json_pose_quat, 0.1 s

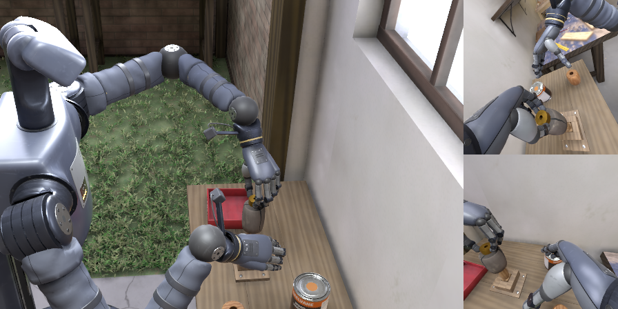R 502 -114 207, 7 61 -79, 99 -11 0, 96, tips 15 -12 123, 21 106 124, 4 106 125, -13 107 122, -28 104 102. L 529 37 231, -1 0 -100, -36 93 0, 24, tips 14 -27 124, 21 -65 125, 4 -67 125, -12 -61 122, -28 -62 110. Base. Camera 294 -1014 1117, 13 81 -57, 99 -13 4
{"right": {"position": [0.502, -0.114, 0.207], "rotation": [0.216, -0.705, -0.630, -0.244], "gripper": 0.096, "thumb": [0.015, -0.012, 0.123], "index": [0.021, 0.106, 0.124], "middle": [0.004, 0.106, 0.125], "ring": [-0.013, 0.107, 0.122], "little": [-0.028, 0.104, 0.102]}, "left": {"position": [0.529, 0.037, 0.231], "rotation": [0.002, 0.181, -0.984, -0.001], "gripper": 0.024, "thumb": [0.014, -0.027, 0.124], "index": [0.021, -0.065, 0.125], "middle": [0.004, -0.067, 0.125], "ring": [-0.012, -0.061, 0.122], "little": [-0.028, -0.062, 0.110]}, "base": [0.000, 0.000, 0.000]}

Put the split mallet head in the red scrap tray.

{"left": {"position": [0.528, 0.036, 0.232], "rotation": [0.002, 0.345, -0.939, 0.000], "gripper": 0.009, "thumb": [0.016, -0.040, 0.121], "index": [0.020, -0.058, 0.123], "middle": [0.004, -0.063, 0.124]}}
